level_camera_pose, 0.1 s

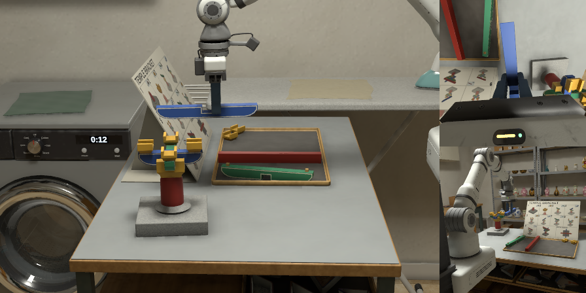R -17 434 1612, 1 100 1, 3 1 -100, 20. Base. Camera 648, -1 31 95, 100 2 0
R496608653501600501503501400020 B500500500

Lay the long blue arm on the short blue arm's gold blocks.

R490605641500600500503500400014
